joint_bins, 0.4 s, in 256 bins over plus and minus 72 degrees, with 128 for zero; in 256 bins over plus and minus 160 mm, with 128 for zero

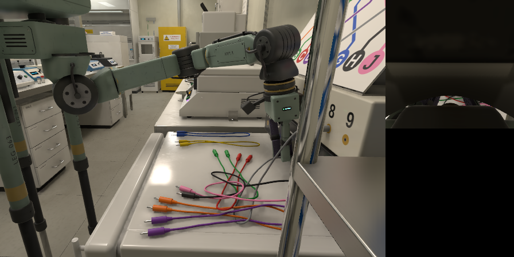R joints -38 101 82 94 -92 -92 -61, 790 -85 72, 19 2 -98, 8 -100 -1, 11. Torso joints 617. Base. Camera 638 -609 309, -12 94 -33, 99 13 0

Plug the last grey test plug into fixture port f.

127 128 127 129 127 127 127 0 128 128 128 128
